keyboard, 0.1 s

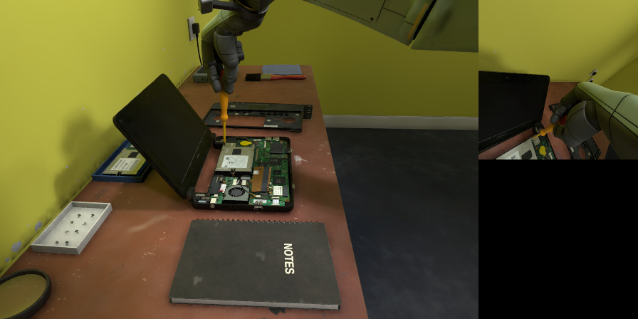R -40 200 671, -2 100 7, -49 -7 87, 2, tips 13 46 147, 29 62 148, 8 71 150, -14 52 67. Camera 359, -2 49 87, 100 4 0

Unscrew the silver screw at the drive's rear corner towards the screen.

> x2
